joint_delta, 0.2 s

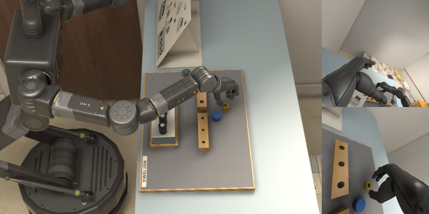R joints 94 22 -80 52 83 -56 -22, 726 -132 71, 15 -14 -98, 67 74 0, 34, tips 14 22 124, 24 72 126, 6 71 125, -10 40 66, -22 39 59. L joints 75 35 -5 97 73 -82 77, 573 215 415, 20 -95 -24, -97 -22 5, 96, tips 15 12 123, 21 -106 124, 4 -106 125, -13 -107 122, -28 -104 102. Torso joints 194. Base. Camera 559 -1422 1637, -4 63 -77, 100 -2 -7

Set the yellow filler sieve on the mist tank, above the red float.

R486501499502494512500501t500500500i500500500m500500500r500500500l500500500
